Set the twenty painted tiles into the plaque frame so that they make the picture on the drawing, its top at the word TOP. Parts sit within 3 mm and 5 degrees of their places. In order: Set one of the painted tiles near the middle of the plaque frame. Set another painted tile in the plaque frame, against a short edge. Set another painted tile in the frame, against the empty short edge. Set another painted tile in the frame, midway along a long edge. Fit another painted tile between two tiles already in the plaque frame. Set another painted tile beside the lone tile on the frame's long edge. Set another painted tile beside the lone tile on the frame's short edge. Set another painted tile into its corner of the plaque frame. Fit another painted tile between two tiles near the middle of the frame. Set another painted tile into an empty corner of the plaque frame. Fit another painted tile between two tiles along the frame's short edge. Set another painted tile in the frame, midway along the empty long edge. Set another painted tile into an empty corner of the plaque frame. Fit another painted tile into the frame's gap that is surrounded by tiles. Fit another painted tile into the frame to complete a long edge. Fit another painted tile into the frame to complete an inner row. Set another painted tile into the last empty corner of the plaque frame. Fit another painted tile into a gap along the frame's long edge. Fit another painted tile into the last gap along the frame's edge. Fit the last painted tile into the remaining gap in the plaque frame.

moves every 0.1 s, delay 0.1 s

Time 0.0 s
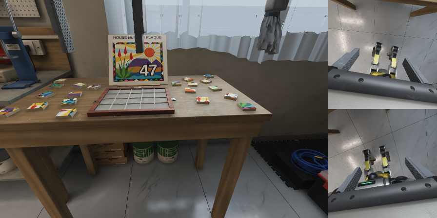C528 R540497290500600500600500494110e588477248 L474510314500600500600500494110e424475265 E503528

hold
R500498500 L500498500
R500493500e500493500 L500493500e500493500
R500487500e501486500 L500487500e500486500
R500481500e500481500 L500481500e500481500
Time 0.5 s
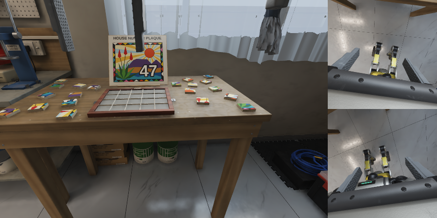C528 R540497290500600500600500493110e588477248 L474509314500600500600500494110e425474265 E503528

R500476500e498479500 L500476500e501480500
R500475500e497478500 L500474500e502479500
R500478500e499479500 L500478500e501480500
R500480500e500480500 L500481500e500480500
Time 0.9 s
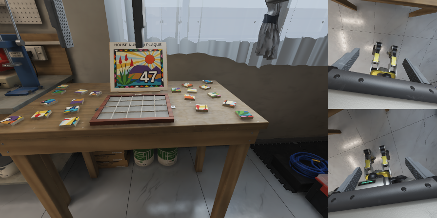C528 R540495290500600500600500493110e587476248 L474508314500600500600500494110e425474265 E503528

R500480500e500480500 L500481500e500480500
R500480500e500479500 L500480500e500480500
R500480500e500480500 L500480500e500480500
R500480500e500480500 L500480500e500480500
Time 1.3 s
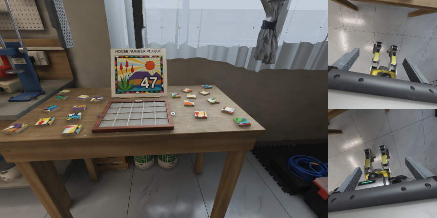C528 R540495290500600500600500493110e587476248 L474508314500600500600500494110e425474265 E503528

R500481500e501481501 L500481500e499480500
R500481500e501480501 L500481500e499480500
R500481500e501480500 L500480500e500480500
R500480500e500480500 L500479500e500480500
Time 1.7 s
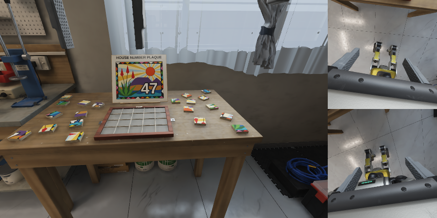C528 R540496290500600500600500494110e587476249 L474508314500600500600500494110e425474265 E503528

R500482500e501480500 L500482500e499480500
R500487500e503482500 L500488500e498481500
R500494500e502490500 L500495500
hold
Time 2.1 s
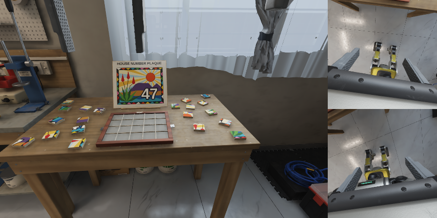C528 R540498290500600500600500494110e588477249 L474510314500600500600500494110e424475265 E503528

hold
hold
L500499500
hold
B503500506
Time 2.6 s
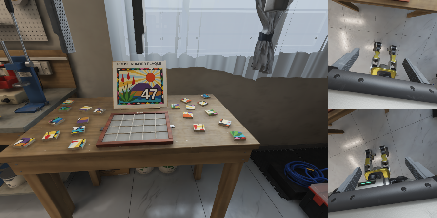C528 R540497290500600500600500493110e588477248 L474510314500600500600500494110e424475265 E503528

B508500517
B515500531
R499500502 B522501544
L498500501 B527502556
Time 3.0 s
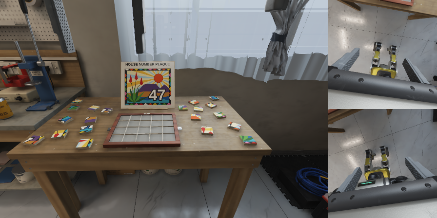C528 R540497290500600501600500493110e588477249 L474510314500600500600500494110e424475265 E503528

B531502564
B534502570
B535502572
R499500501 B534502572
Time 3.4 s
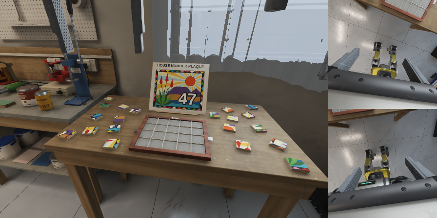C528 R540497290500600500600500493110e588477249 L473510314500600500600500494110e424475265 E503528

B533502569
B530502563
B526502554
R501500499 B520501543
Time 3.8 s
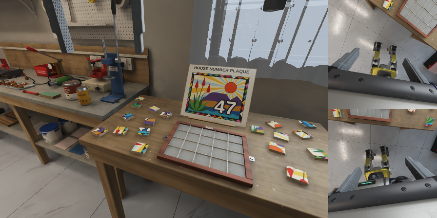C529 R540497290500600500600500493110e587477248 L473510314500600500600500494110e424475265 E503528

B514500530
B508500516
R501500498 L502499499 B505500502
B510500491
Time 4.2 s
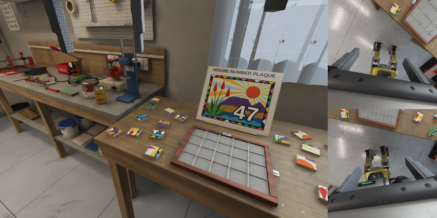C528 R540497290500600500600500493110e588477249 L473509314500600500600500494110e424475265 E503528

B522500482
B535499474
R501501504 L501502504 B545499467
B553498461
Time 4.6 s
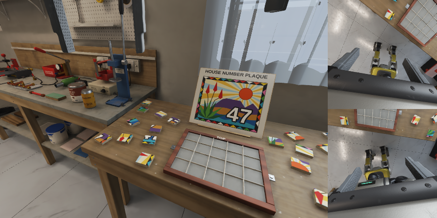C528 R540497290500600501600500493110e588477249 L474509314500600500600500494110e425475265 E503528

B559498456
B563497453
B564497451
R501500500 B563497452
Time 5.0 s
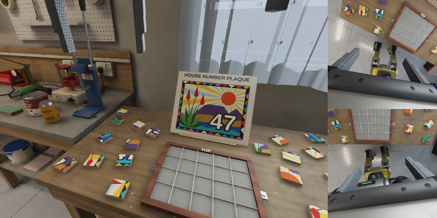C529 R540497290500600500600500493110e588477248 L474510314500600500600500494110e425475265 E503528

B560497454
B555498458
B548498464
B539499471
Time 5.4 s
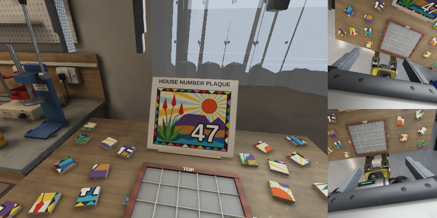C529 R540497290500600500600500493110e588477248 L474510314500600500600500494110e425474265 E503528

B528499478
B516500487
R499499498 L499499498
hold
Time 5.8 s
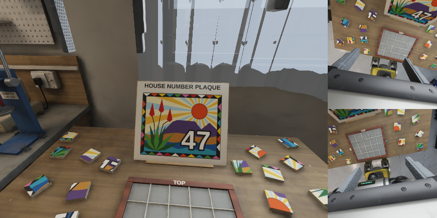C529 R540497290500600500600500493110e588477248 L474510314500600500600500494110e424474265 E503528

hold
hold
hold
hold
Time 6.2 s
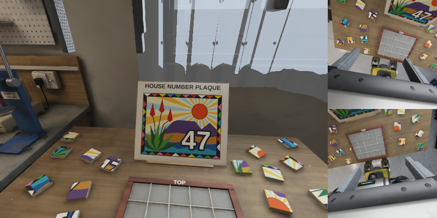C529 R540497290500600500600500493110e588477248 L474509314500600500600500494110e424475265 E503528

hold
E499504
E496524
E491553
E486579
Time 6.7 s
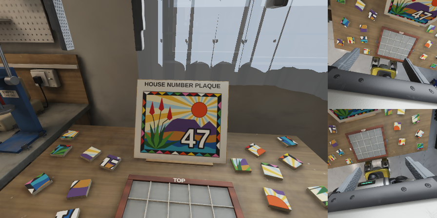C531 R540496291500600500600500494110e588476250 L473508314500600500600500495110e424473265 E503531

E484587
E487572
E492544
hold
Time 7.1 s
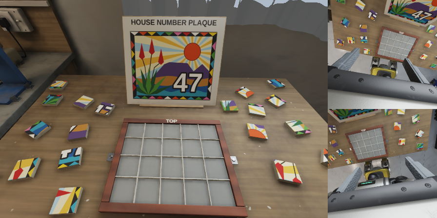C551 R535488296500600500600500501110e586468258 L467500315500600500600500502110e422466262 E499550

hold
hold
hold
hold
hold
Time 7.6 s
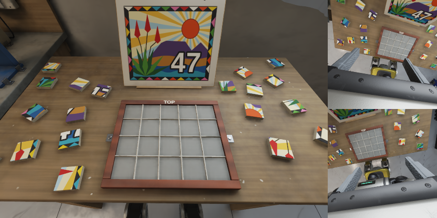C553 R535487297500600500600500502110e586467260 L466500315500600500600500502110e422465262 E499553

B501500500
B507500500
B512500500
B511500500
hold
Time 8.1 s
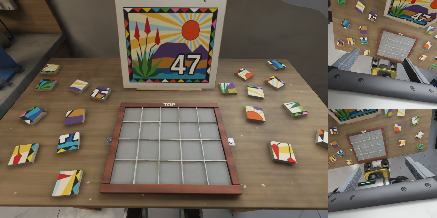C553 R535487297500600500600500502110e586467259 L466500315500600500600500502110e422465262 E499553

hold
hold
hold
hold
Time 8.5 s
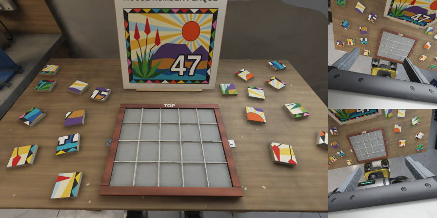C553 R535487297500600500600500502110e586467260 L466500315500600500600500502110e422465262 E499553

hold
R501501500500501500460 L499501499500500500460
R504505501500503500460 L497507500500499500460e492504503
R508511503500506500476 L493515500500498500470e484508505
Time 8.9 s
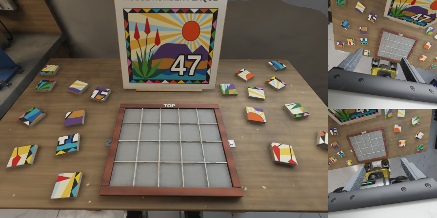C553 R535488297500600500600500500070e587467260 L466501315500600500600500503070e420465263 E499553

R513518505500510500500 L489528499500498500500e476514506
R517525506500513500500 L485538498500498500500e470517505
R521530507500514500500 L481545497500497500500e469519503
R524534508500514500500 L479548497500497500500e467523504
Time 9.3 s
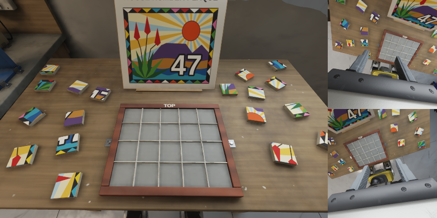C553 R543499300500600500598500482066e594472258 L459516314500600500600500507066e408472265 E499553

R525535508500514500500 L478550497500497500500
R525535508500514500500e526523502 L478550497500497500500
R525536508500514500500e525525503 L478550497500497500500
R525535508500514500500e521523499 L479549497500497500500e475529502
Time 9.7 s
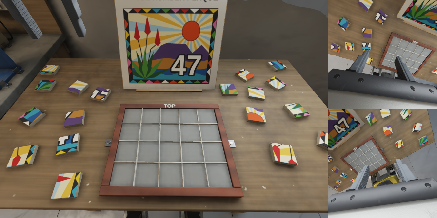C553 R554515303500600500592500461066e605481258 L450539313500600500599500511066e396482265 E499553

R525535508500513500500e520525499 L478549497500497500500
R525535509500513500500e520528501 L478549497500497500500e477532501
R525535509500514500500 L479549497500497500500e478535501
R525535508500514499500 L478548497500497500500e479538499
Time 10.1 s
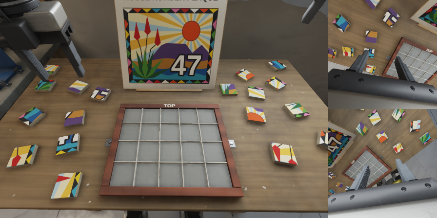C553 R565530307500600500582500443066e614492257 L440561312500600500599500516066e385497266 E499553

R525535508500514499500 L477543497500497500500e482532495
R525535508500514500500e515529497 L478536497500497500500e485528492
R525536508500514500500 L481530498500497500500e487524491
R526536508500514500500 L484526498500497500500e490520492
